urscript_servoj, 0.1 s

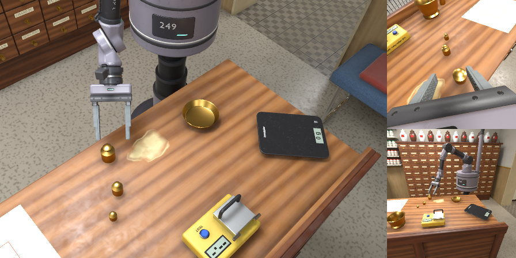R joints 24 60 107 131 39 2, 599 -148 945, 70 8 -71, 11 -99 0, 71. Torso joints 287. Camera 1257 14 1835, -62 6 -79, -1 100 8
servoj([0.4105, 1.0391, 1.8729, 2.2858, 0.6821, 0.0300])
rq_move(90)
set_torso([0.287])

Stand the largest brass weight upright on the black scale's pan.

servoj([0.4138, 1.0394, 1.8714, 2.2819, 0.6816, 0.0314])
